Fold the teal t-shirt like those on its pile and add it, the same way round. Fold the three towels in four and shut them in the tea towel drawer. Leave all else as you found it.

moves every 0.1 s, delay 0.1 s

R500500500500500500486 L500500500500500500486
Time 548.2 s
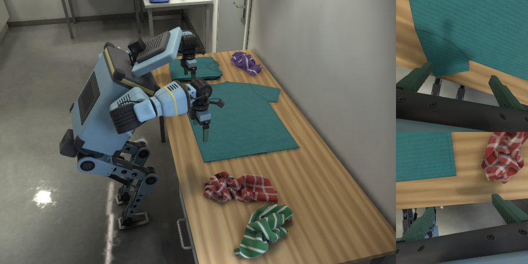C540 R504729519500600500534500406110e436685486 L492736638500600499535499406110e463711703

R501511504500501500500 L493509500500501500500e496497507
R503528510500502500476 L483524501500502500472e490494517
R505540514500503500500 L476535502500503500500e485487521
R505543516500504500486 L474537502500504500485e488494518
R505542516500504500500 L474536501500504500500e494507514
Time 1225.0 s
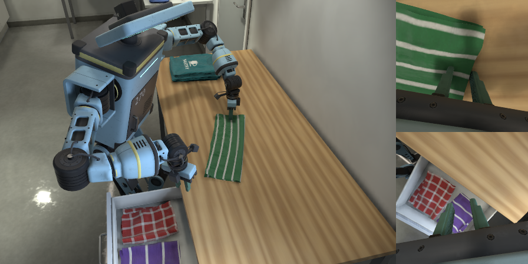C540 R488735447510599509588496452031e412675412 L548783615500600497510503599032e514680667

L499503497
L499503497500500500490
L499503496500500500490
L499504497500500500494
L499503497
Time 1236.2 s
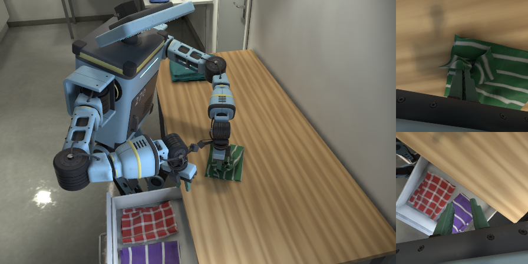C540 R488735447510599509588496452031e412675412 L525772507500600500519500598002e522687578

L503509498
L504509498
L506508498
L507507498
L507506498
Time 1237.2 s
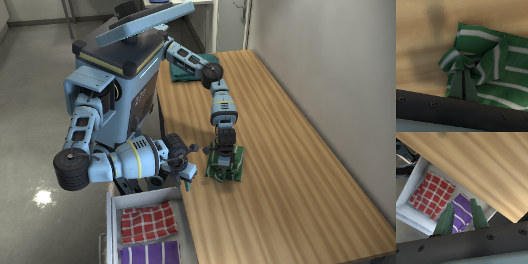C540 R488735447510599509588496452031e412675412 L530780505500600500519500598002e518693575

hold
L500500498500499500511
L499500496500499499526
L498499493
L497499493500500500506
L498499495
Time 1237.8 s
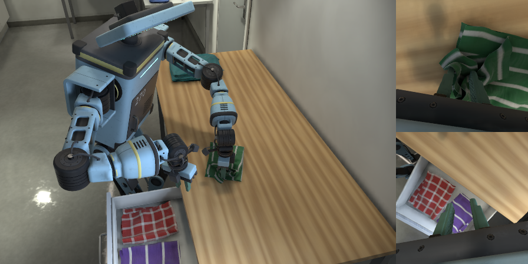C540 R488735447510599509588496452031e412675412 L530780504500600500518500598028e518693573

L499498497
L500492497
L500485496500500500504
L500477497
L500471500500500500504
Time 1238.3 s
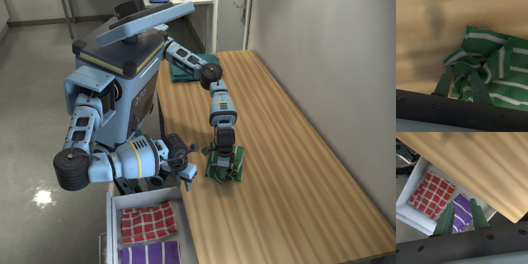C540 R488735447510599509588496452031e412675412 L529776501500600500518500598034e517691572

L501465507
L502464513e514472517
L501476510
hold
hold
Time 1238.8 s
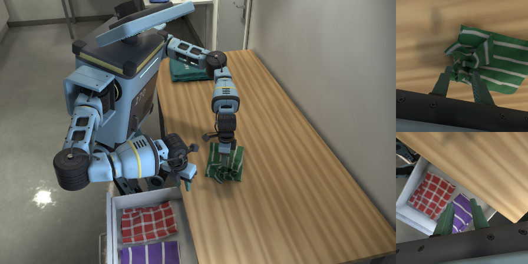C540 R488735447510599509588496452031e412675413 L530760505501600500518500598038e523679578

L501500499
hold
L501500504
L501500509500500500503
L502499515
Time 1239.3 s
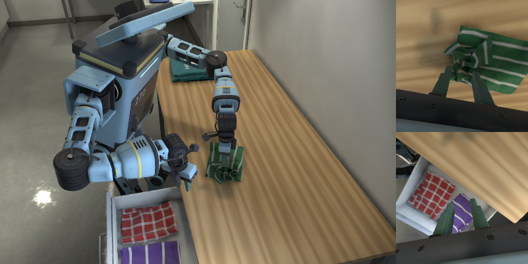C540 R488735447510599509588496452031e412675412 L530760505500600500518500598038e523680578

L503499520
L503499525
L504499529500500500506
L505500534
L505500539500500500504
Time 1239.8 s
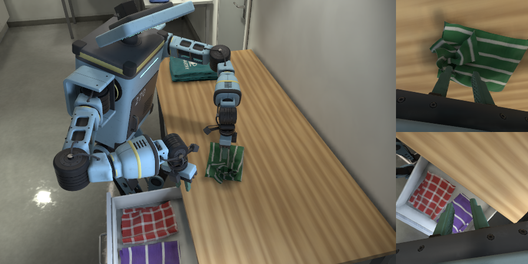C540 R488735447510599509588496452031e412675413 L532760517500600500518500598042e528677589

L505501540
L505503540499500501500
L504507539498499501500
L505509538498499501504
L504510534498499501500
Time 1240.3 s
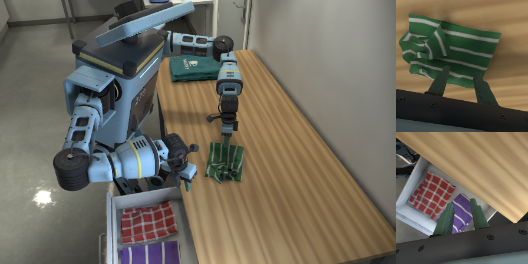C540 R488735447510599510588496452031e412675413 L536761537500600498518502598046e532676610

L503509529498499500500
L502508525498499500500e497499525
L502507520498499500500
L503505515
L501504510499500501500
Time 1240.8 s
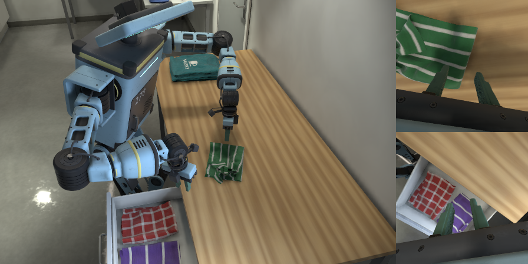C540 R488735447510599509588495452031e412675413 L538765552500600494516506599050e531676625

L501501505
hold
L500500500
hold
L500502500
L499509497
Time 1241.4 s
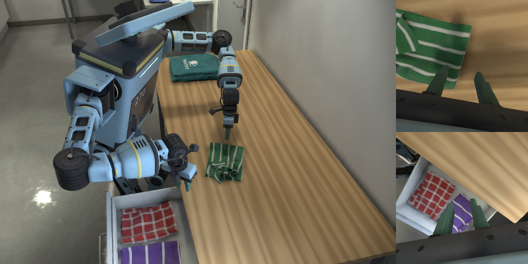C540 R488735447510599509588496452031e412675413 L538766555499600493516507598050e531677628

L498516494500501500500
L498520493
L499521494500501499500
L499521496
L500519497500501500500
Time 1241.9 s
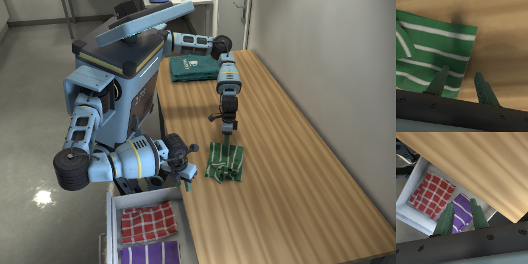C540 R488735447510599509588496452031e412675413 L537776553499600493517507598050e531682624

L500512498
L500504499
hold
hold
L500501500
L500502500
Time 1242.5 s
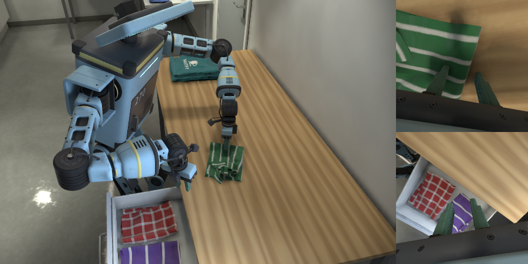C540 R488735447510599509588496452031e412675413 L537780552499600493518507598050e531685622

L500504500
L500504500
L500503500
L500503499
L500504499
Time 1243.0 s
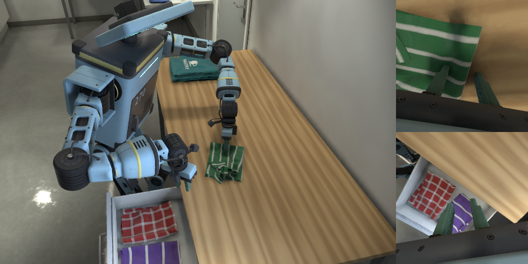C540 R488735447510599509588496452031e412675413 L537782552499600493518507598050e530686622

L500504500
L500503500
L500503500
L500503500
hold
hold
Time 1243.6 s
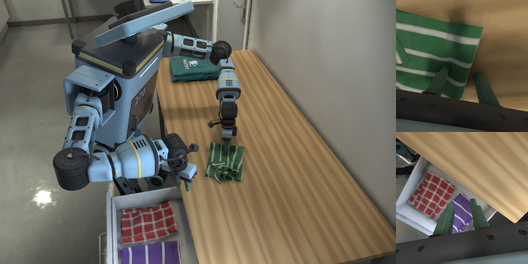C540 R488735447510599509588496452031e412675413 L537783552499600493518507598050e530687621

L500503499500500500494
L500503498
L499503496499500500488
L499502496498500500500
L499502497498500500490
L499503496498500501490
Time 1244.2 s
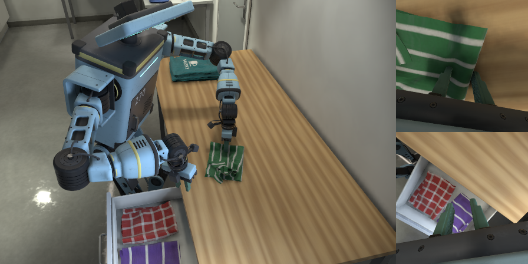C540 R488735447510599509588496452031e412675413 L537783551499600492518508598038e530688621

L499503496498500501495
L499503496497500500500
L499503494496500500490
L499502493496500501500
L499502494497500501490
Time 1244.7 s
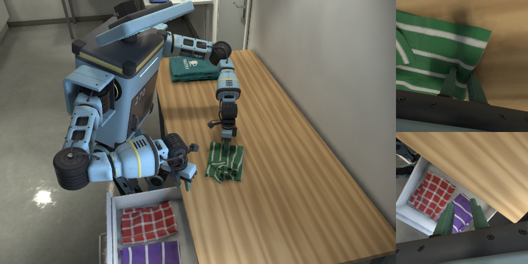C540 R488735448510599509588496452031e412675413 L537783549498599489518512598020e530688622

L499502495
L499502496499500500495
L499502496
L499502497500500500494
hold
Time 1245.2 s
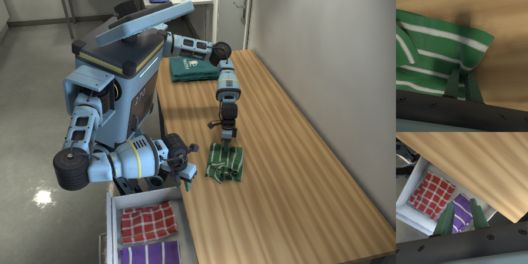C540 R488735447510599509588496452031e412675413 L536783547497599486518514597013e530689621

L500504500500500500494
L500503500500500500494
L500504500500500500495
L500504500
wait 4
L499500500501500500500
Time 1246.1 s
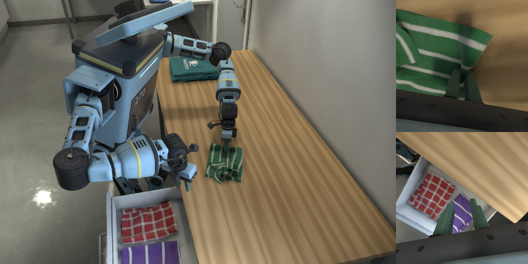C540 R488735447510599509588496452031e412675413 L536783546498599485518515597011e530689621

L499497499502500500500
L499493498503500500500
L499489497503500500500
L499483496504500500500
L499479495504501500500
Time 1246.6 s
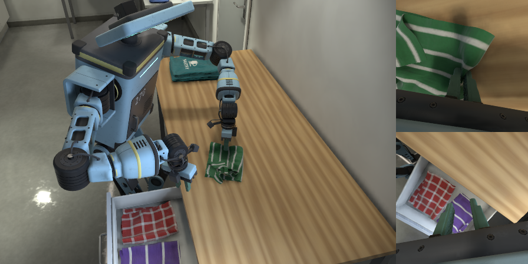C540 R488735447510599509588496452031e412675413 L536779545498599489518511598008e531687620

L499476492504501499500
L499474490504500500500
L499473488504500500500
L498473488503500500500
L498474488503500500500
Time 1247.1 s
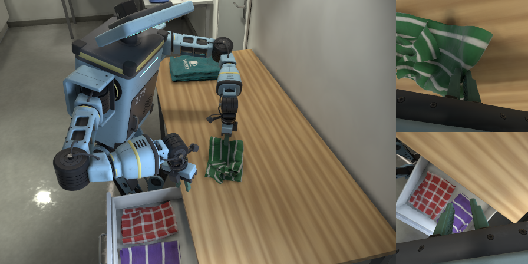C540 R488735447510599509588496452031e412675413 L535765540499600496518504598007e532680614

L498473486502500500500
L498474486502500499500e501483486
L498475485
L498475484501500500500
L499475483
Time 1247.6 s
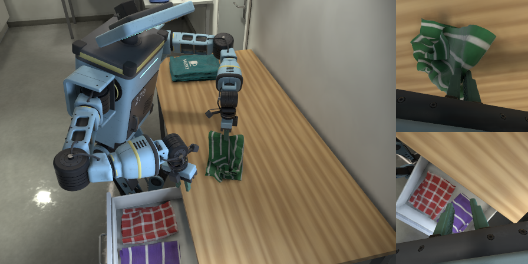C540 R488735447510599509588496452031e412675413 L534751533500600500518500598007e532672607

L498476483
L497477482
L498476482
L498476483
L498475484
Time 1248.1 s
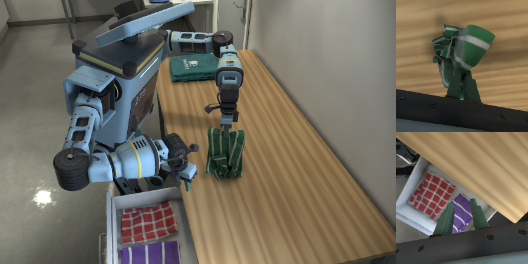C540 R488735447510599509588496452031e412675412 L533738524500600500518500598007e531666600

L498475485
L498474486
L498473488
L498475491
L499478493
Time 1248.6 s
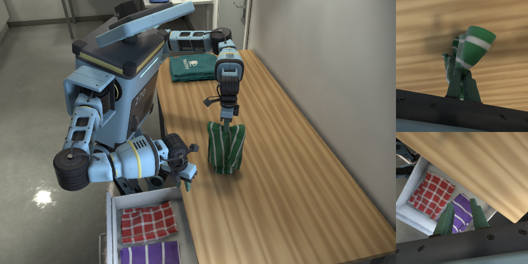C540 R488735447510599509588496452031e412675412 L531724516500600500518500598007e529659593

L500482494
L500485495
L500489496
L499492497
hold
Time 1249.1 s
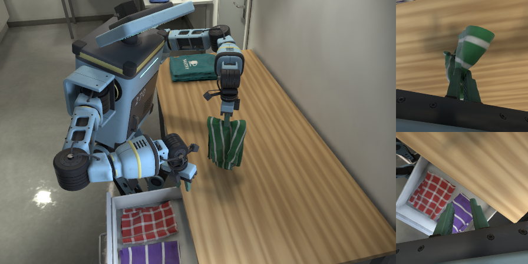C540 R488735447510599509588496452031e412675412 L531715514500600500518500598007e527655591

hold
hold
hold
hold
hold
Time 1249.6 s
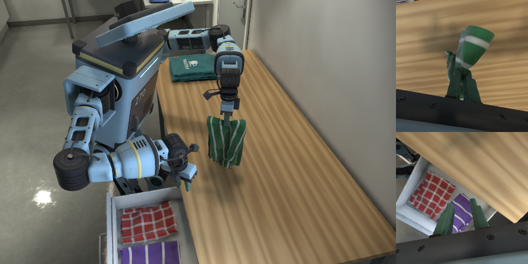C540 R488735447510599509588496452031e412675412 L531715513500600500518500598007e527655590

hold
hold
hold
hold
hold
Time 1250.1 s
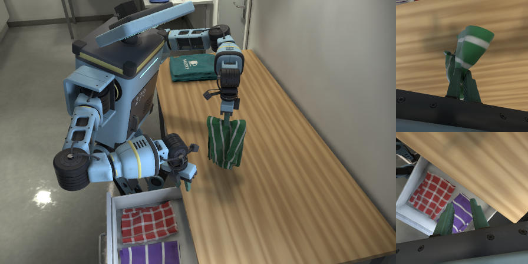C540 R488735447510599509588496452031e412675412 L531715513500600500518500598007e527655590

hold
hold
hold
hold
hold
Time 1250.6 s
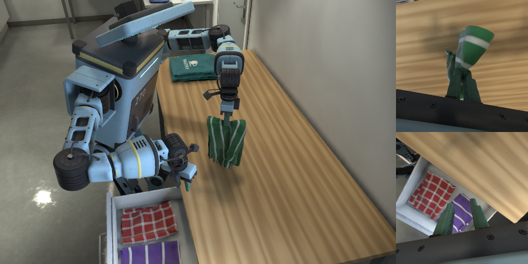C540 R488735447510599509588496452031e412675413 L531715513500600500518500598007e527655590

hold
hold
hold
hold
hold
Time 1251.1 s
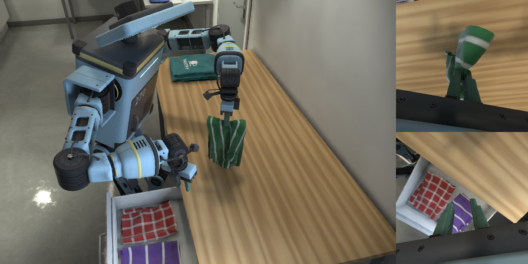C540 R488735447510599509588496452031e412675412 L531715513500600500518500598007e527655590

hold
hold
R501500503500499500500 L500501499
R502500506 L500503499
R504500510500498500500 L500505498
R505500514500497501500 L500506497
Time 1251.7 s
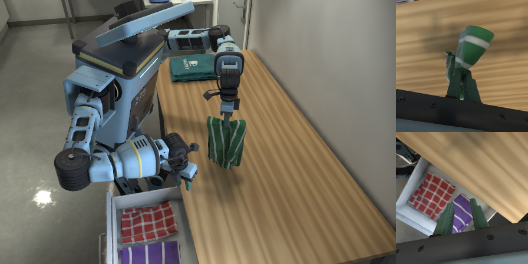C540 R489735448510599510588496453031e413675413 L531715513500600500518500598007e527655590

R506500517501496501500 L500508495
R507500520501495501500 L500511495
R508500523501494500500 L500513495
R509501526501493500497 L501514495
R510501525500493501500 L501516496
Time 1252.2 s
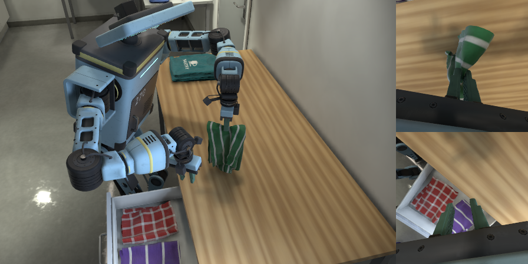C540 R492735457508599511591497459031e421676413 L531720511500600500518500598007e527658588

R511501522500494501500 L500518499
R512502518501495501500 L501520504
R511503514501496501496e518500506 L501521508e503506507
R511504511500497500500 L501523512499500500500
R511503509500498500500 L501522515
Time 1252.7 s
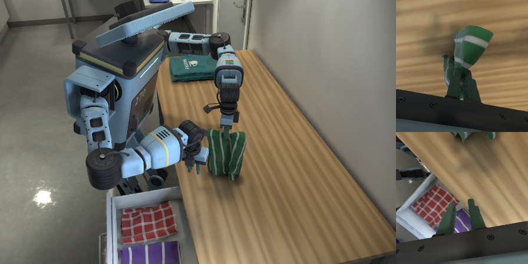C540 R499736469505599513595499470024e434678416 L531731511500600500518500598007e527663588

R510504507500498500500 L502523518498500500500
R510504507500498500497 L502522519
R510504507 L502522520498500500500
R510504507500499500500 L501521520498500500500
R509505507500498501500 L502521520497500501500
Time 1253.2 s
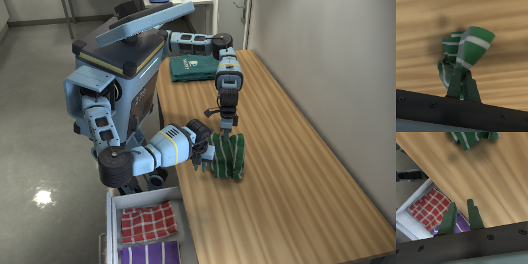C540 R505738473504599513596499474021e441679419 L532743521500600497518503598007e530668597

R509505507500498501497 L502521520
R510505508499499500500 L502521521498500501500
R510506508499499500500 L502520520497500500500
R510506508499499500500 L502520521497500500500
R510506508499499500500 L502520521498500500500
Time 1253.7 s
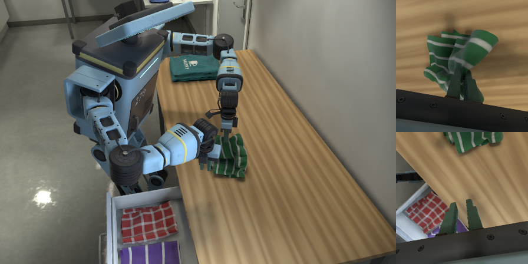C540 R510741477503599512597500476018e448681423 L534754532499600492518508598007e532674609

R510507509498499500500 L503519521498500500500
R510507510498499501497 L502520521497500501500
R511508511499498501500 L502520521497499501500
R511509512499498500500 L502519521497500501500
R511511513498498499500 L503518521497500500500
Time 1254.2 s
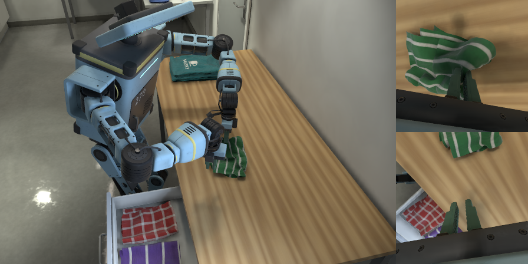C540 R516745482501599510598501479015e455683428 L535765543498599488518513598007e532680621

R512511514e516502514 L503518521496500500500e495506521
R512512516498499500500 L502518521496500500500
R513512517498499500500 L502517519496500501500
R511514517498499501500 L501515517497500501500
R510511515498500500500 L502511514497500500500
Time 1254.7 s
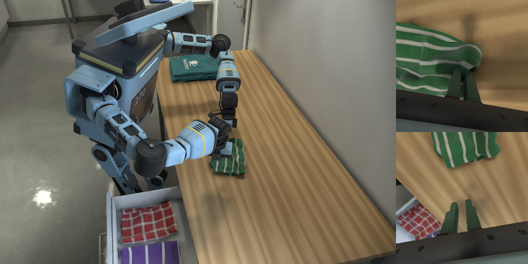C540 R522751489501600507598500481015e464685435 L537774554496598481518519596007e529684633

R508509512498500500500 L501509511498500500500
R506508511 L501508509498500500500
R505506508 L501505507
R503505506499500500500 L500504505499500501500
hold
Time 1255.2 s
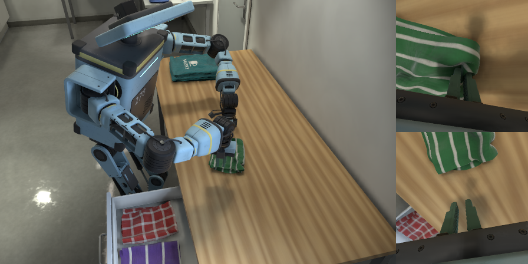C540 R527756496500600504598500482015e470688442 L538779560496597477518523596008e527686639

hold
hold
hold
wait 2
R505507510502500499526
R509514520503500499540
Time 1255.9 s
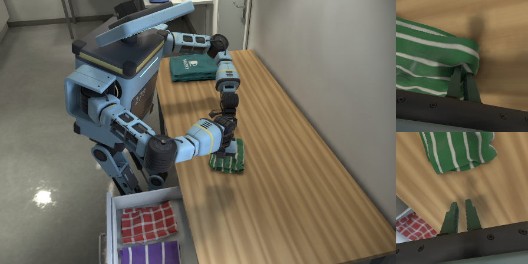C540 R527757496500600503598500482015e471689443 L538779560495597476518524595008e527687639

R510517524503500500540
R510516523503500499540
R509517522503500499540
R508519521503500499531
R507521519e507509518
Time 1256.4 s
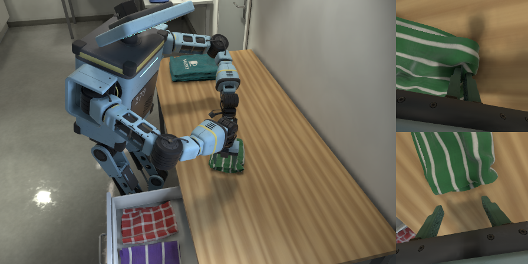C540 R532765508502600509598500482081e475695452 L538779560495597476518524595008e527687639

R505523516501500500505
R504524514
R503524512
R502515507
R501505502
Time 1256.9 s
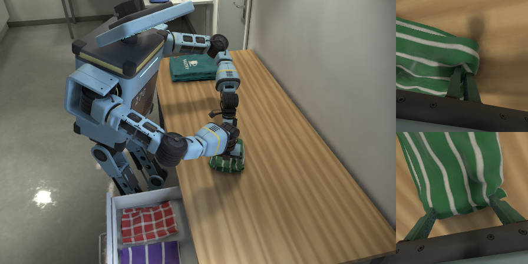C540 R535777516502599511598500481101e478701462 L538779560495597476518524595008e527687639

hold
hold
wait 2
R500501500
hold
R500502500
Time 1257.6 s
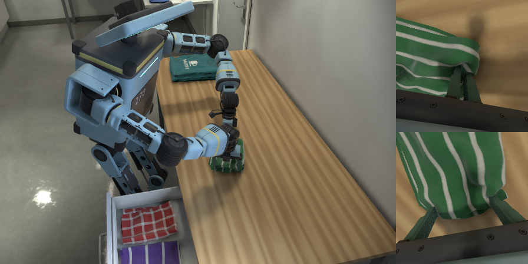C540 R535779517502599511598500481101e478702462 L538779560495597476518524595008e527687639

hold
R500501501
R500501501
R500502500
hold
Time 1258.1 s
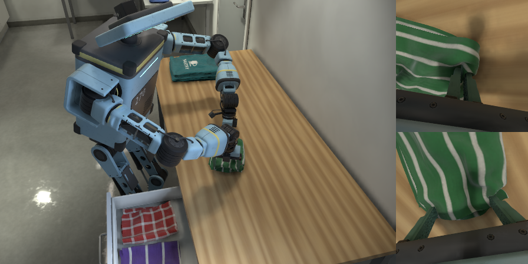C540 R535780517502599511598500481101e478702463 L538779560495597476518524595008e527687639

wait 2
R500501500
R500503500
R500505500
hold
R500502501
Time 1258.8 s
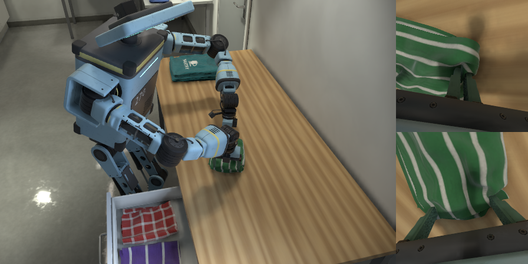C540 R536781517502599511598500482101e478703463 L538779560495597476518524595008e527687639

hold
R500502499
R499501497
R499501494500500500503
R499502492
R499502491
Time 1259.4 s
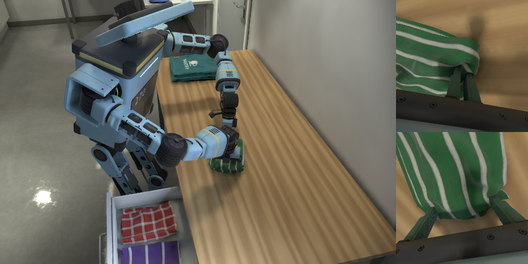C540 R535781516502599511598500482103e478703462 L537779560495597476518524595008e527687639

R499501490
R499502490500500500504
R499502490
R498501490
R498501491
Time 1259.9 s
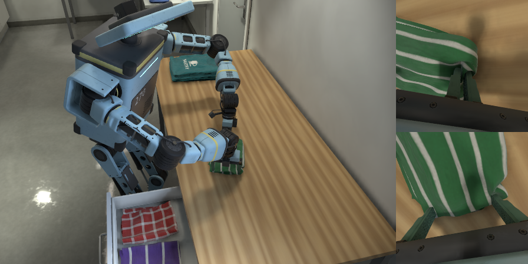C540 R535781511503599511598500482108e476703459 L538779560495597476518524595008e527687639

R499502492500500500503
R499501494
R499501495
hold
hold
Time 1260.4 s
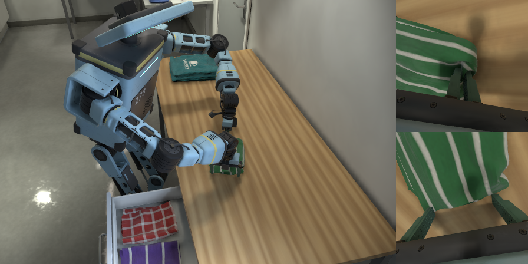C540 R534782507502599511598500482110e474703456 L538779560495597476518524595008e527687639

hold
R500497499500501500497 L500499500
R499494497501502501490 L500497500501500499500
R499490495502503501500 L500495499503500499500
R498488494502504501496 L500493499503500500500
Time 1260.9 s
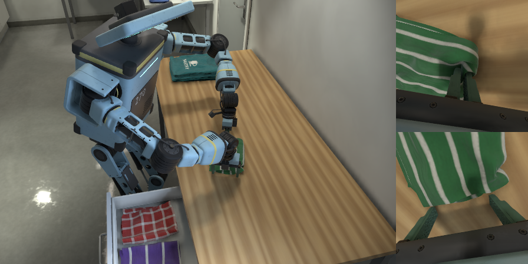C540 R533780506502599512598501480100e474703455 L538778560496597477518523596008e527686639

R496485493503505502500 L500491498504500500500
R495482491504506502493 L500489498504500499500
R495480489505507502500 L500486496505500499500
R494481488506509503496 L499484495505500499500
R493483487507511504500 L499482494504500499500
